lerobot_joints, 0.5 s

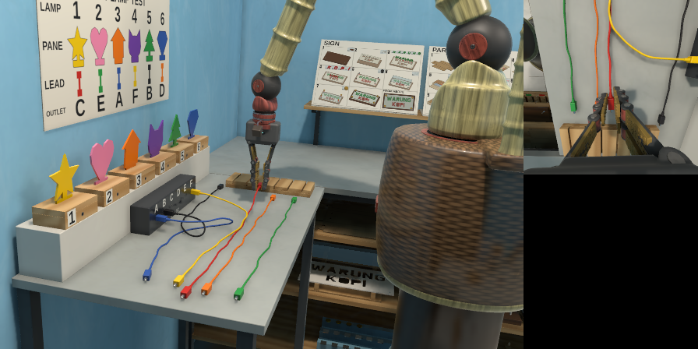R joints 18 28 42 87 0 22 67, 535 -166 61, 0 0 -100, 100 8 0, 12. Torso joints 342. Base. Camera 206 1171 471, 23 -94 -27, -97 -25 6
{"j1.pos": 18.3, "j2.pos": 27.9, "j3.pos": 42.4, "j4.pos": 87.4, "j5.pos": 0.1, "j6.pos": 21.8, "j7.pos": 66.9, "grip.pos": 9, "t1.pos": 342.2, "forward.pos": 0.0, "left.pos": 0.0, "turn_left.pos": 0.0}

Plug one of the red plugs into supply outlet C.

{"j1.pos": 14.0, "j2.pos": 23.5, "j3.pos": 40.1, "j4.pos": 89.3, "j5.pos": -0.9, "j6.pos": 26.6, "j7.pos": 50.3, "grip.pos": 0, "t1.pos": 342.2, "forward.pos": -0.1, "left.pos": 0.0, "turn_left.pos": 0.0}
